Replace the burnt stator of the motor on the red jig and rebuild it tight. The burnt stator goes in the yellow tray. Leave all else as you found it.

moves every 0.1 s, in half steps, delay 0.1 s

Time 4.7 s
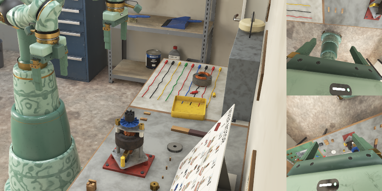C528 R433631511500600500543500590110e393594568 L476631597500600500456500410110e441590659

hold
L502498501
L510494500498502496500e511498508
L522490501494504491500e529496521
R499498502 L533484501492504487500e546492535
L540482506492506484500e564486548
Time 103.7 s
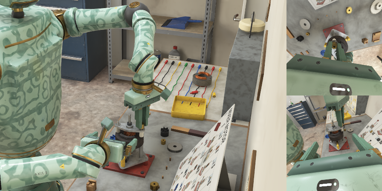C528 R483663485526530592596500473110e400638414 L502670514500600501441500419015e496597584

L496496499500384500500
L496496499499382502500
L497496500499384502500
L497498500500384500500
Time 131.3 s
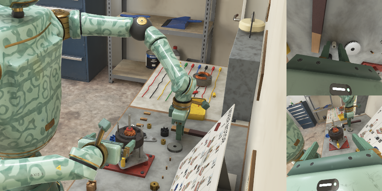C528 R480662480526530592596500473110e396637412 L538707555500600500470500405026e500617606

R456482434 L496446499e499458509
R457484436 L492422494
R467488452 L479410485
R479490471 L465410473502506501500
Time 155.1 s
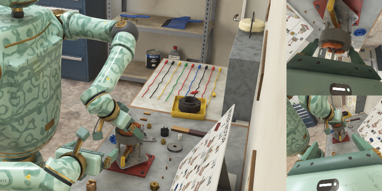C528 R471658466526530592596500473110e386630410 L494679518545577545430500571094e487608558

L497508500
L497508500
L499508502
L500508500
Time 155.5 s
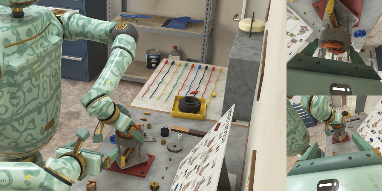C528 R471658466526530592596500473110e386630410 L494681518545577545430500571094e487610558

L500508500
L497506500
hold
hold
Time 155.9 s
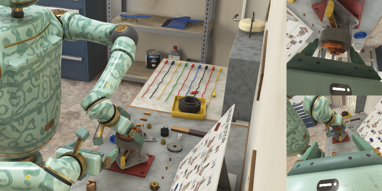C528 R471658466526530592596500473110e385630410 L494683518545577544430500571094e487611558

L500498500
hold
hold
hold
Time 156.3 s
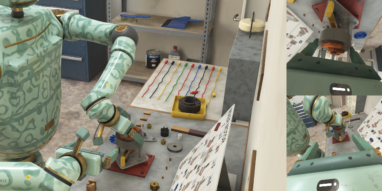C528 R471658466526530592596500473110e386630410 L494683518545577545430500571094e487611558

hold
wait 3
L500498500500500500516
hold
hold
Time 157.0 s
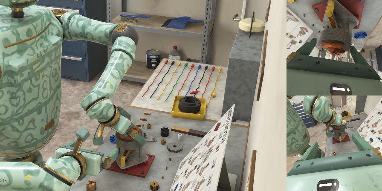C528 R471658466526530592596500473110e386630410 L494683518545577545430500571110e487611558

L499494502
L498482503
L498458503
L502430504
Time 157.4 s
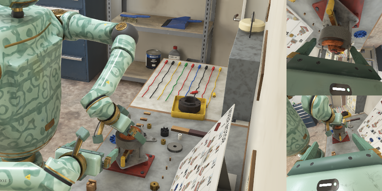C528 R471658466526530592596500473110e386630410 L494680518545577545430500571110e487610558

L512420511
L524422522
L530444531495478504500
L527468534485442511460e512472538
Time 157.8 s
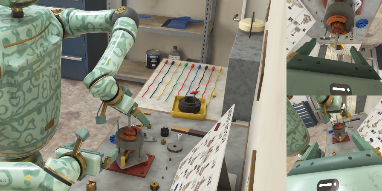C528 R471658466526530592596500473110e386630410 L498663522542578546426500567110e488595564

L533486540476418513460e521490549
L544496548472410512460
L556500557468406507460
L564500558467404501468
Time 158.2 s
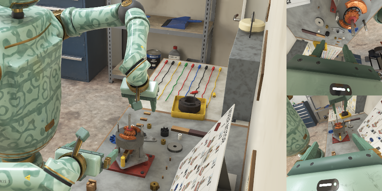C528 R471658465526530592596500473110e385631410 L506662530509589545402501518043e492594573

L567502557468406497500
L573502556469406492500
L572502554472406485500
L569504551475406480500
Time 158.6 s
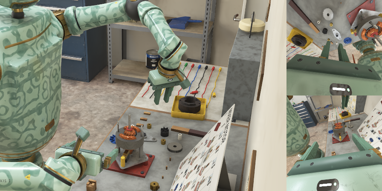C528 R471658466526530592596500473110e385631410 L523663544488598518419501442026e497594598

L562512544479408478500
L554520538483412476500
L546540532489434480500
L538564529495470489500
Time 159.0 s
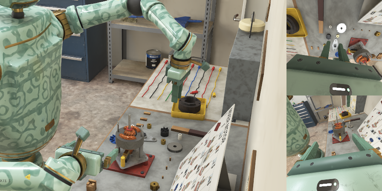C528 R471658466526530592596500473110e385631410 L534666551498600501464500407026e497594609

L528590522
L515608513
L504610505500502500500e509556484
L499600502
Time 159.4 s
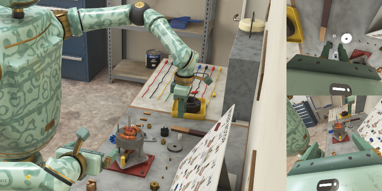C528 R471658466526530592596500473110e385631410 L539689555500600500471500404026e499607610

L498576499
L498550499
L498526499
hold
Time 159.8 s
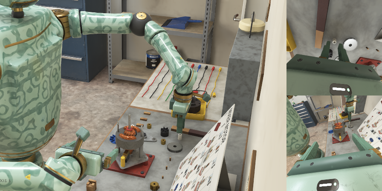C528 R471658466526530592596500473110e386630410 L539701555500600500470500405026e500615608

hold
hold
hold
L500510500
L500522500
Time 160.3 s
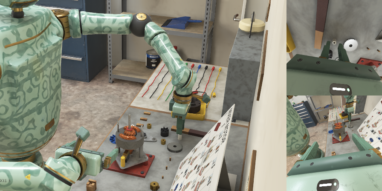C528 R471658466526530592596500473110e386630410 L539701555500600500470500405026e500615608

L498528499
L500524500
L500516500
L498504499
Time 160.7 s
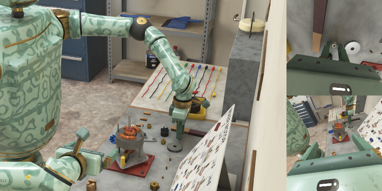C528 R471658466526530592596500473110e386630410 L539707555500600500470500405026e500618607

hold
L499498502
hold
hold
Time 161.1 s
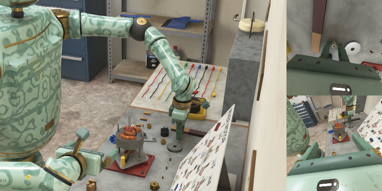C528 R471658466526530592596500473110e386630410 L539707555500600500470500405026e500619606

hold
hold
L499498502500500500474
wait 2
L500500500
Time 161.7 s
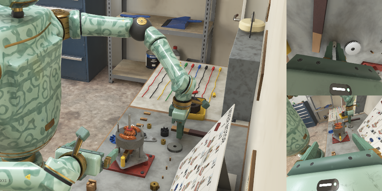C528 R471658466526530592596500473110e386630410 L539707555500600500470500405012e500618607

L500498500
L500488500
L498474499
L491456491
L481442482
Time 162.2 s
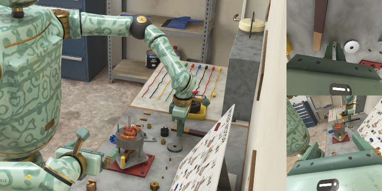C528 R471658466526530592596500473110e386630410 L538704555500600500470500405012e500617607

L466436461
L449434444
L440432433e496446470
L438430432e494442464
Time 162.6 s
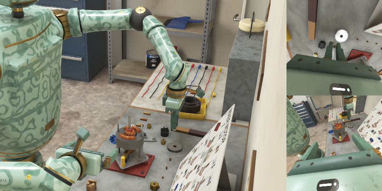C528 R471658466526530592596500473110e386630410 L529688544501600500470500405012e499605604

L438430432
L436430431499500502500
L438430429
L438430432
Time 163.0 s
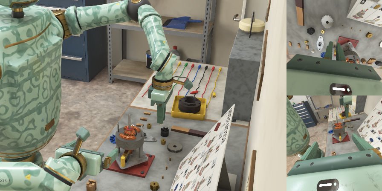C528 R471658466526530592596500473110e386631410 L515673529500600500470500405012e497594595

L442434437
L448442441
L459458454
L472476468
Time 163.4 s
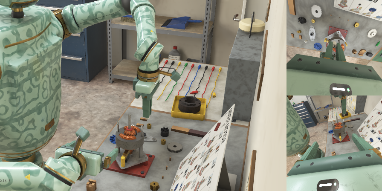C528 R471658466526530592596500473110e386631410 L505662518500600500470500405012e494587588

L484498481
L491516491
L495524497
L497522500
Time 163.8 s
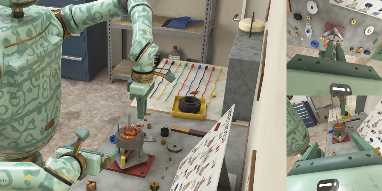C528 R471658466526530592596500473110e385631410 L502663514500600500470500405012e492586583

L499512502
hold
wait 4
L502500501
L502502501
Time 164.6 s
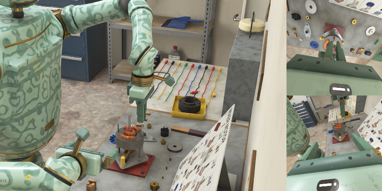C528 R471658466526530592596500473110e385631410 L502665514500600500470500405012e493588583

L499506502
L499508502
L500510500
L500510500
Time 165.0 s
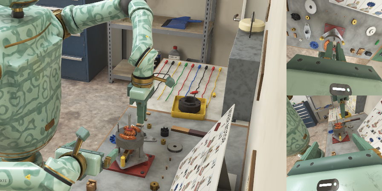C528 R471658466526530592596500473110e385631410 L502666514500600500470500405012e493589583

L500510500
L500510500
L499510502
L499510502
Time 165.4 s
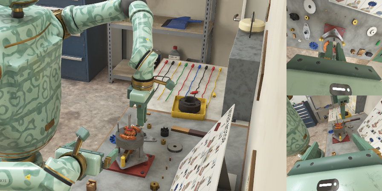C528 R471658466526530592596500473110e385631410 L502668514500600500470500405012e494590583

L500510500
L500510500
L500510500
L500510500
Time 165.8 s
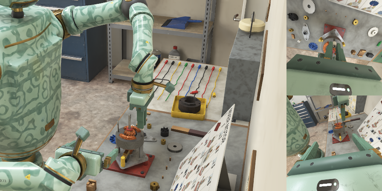C528 R471658466526530592596500473110e385631410 L502671514500600500470500405012e494592582

L499510502
L499510502
L500510500
L500510500
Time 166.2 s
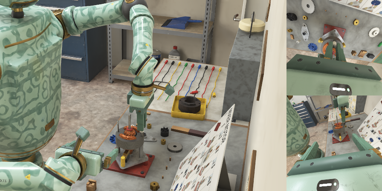C528 R471658466526530592596500473110e385631410 L502673514500600500470500405012e494593582

L500510500
L499510502
L499510502
L500510500
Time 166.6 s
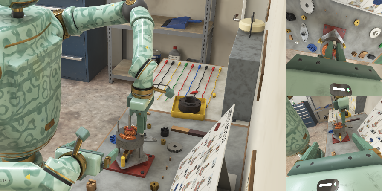C528 R471658466526530592596500473110e385631410 L502675514500600500470500405012e495594582

L500510500
Le499500494
L499504502
L500502500
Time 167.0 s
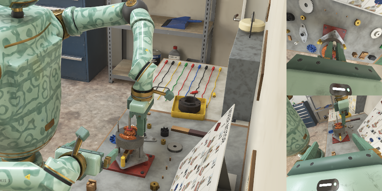C528 R471658466526530592596500473110e385630410 L502677514500600500470500405012e495595581

hold
hold
L500500500
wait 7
L500500500500500500514
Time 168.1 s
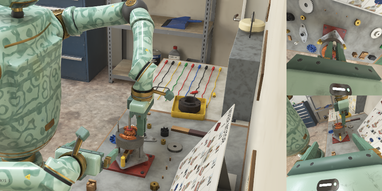C528 R471658466526530592596500473110e385631410 L502677514500600500470500405012e495595581

hold
hold
hold
L499496502
L499486502
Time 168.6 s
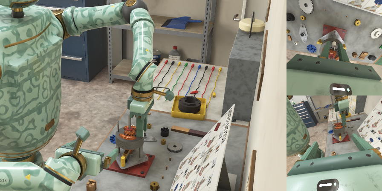C528 R471658466526530592596500473110e385631410 L502677514500600500470500405026e495595581

L499472502
L499448502
L498430506
L497422518
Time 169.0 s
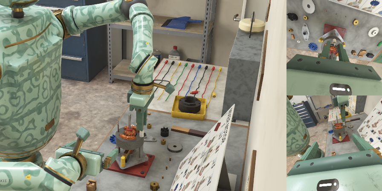C528 R471658466526530592596500473110e385630410 L502667515500600500470500405026e493589583

L494428533500506500500
L491448547500534500500
L489470561500562500500
L485486583502582501500
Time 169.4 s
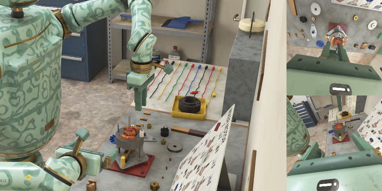C528 R471658466526530592596500473110e386631410 L501656524500600499449499414026e493584595

L483496603503592500500
L481500614501596498500
L478504617501598498500
L480514611503602500500
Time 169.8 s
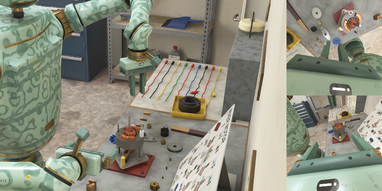C528 R471658466526530592596500473110e385631410 L497655543501600499409500458026e494588612

L483524601503600500500
L486542586502582501500
L489562571502560501500
L490586552503532500500
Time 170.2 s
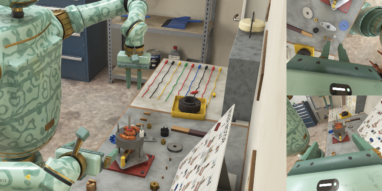C528 R471658466526530592596500473110e385631410 L494662563500600499402500521026e491599634

L493606534
L497614515
L499614504
L499604502
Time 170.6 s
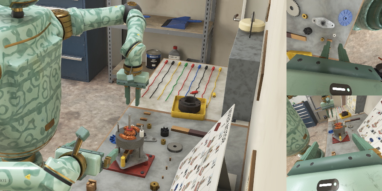C528 R471658466526530592596500473110e385630410 L493687569500600500405500530026e489617640

L499586502
L498560499
L498534499
L500514500
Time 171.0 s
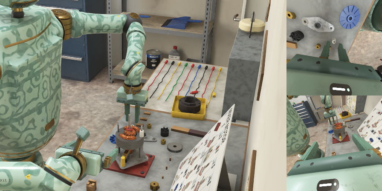C528 R471658466526530592596500473110e385630410 L493701569500600500405500530026e490624638

hold
L500500500
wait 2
L500500500
L500508500
